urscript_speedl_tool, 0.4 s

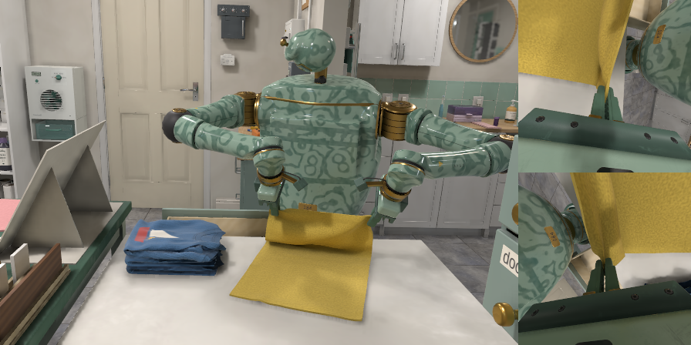R 60 423 1161, 14 87 46, -26 49 -83, 5. L 308 416 1083, -17 83 54, 21 -50 84, 3. Base. Camera 1346, 1 26 96, 100 -3 0

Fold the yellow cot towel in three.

speedl(in_tool([0.000, 0.080, 0.003, 0.16, -0.01, -0.01]), a=5) # right
rq_move(255) # right
speedl(in_tool([0.003, -0.080, 0.004, -0.15, -0.01, -0.05]), a=5) # left
rq_move(255) # left
set_base([0.000, 0.000, 0.000])
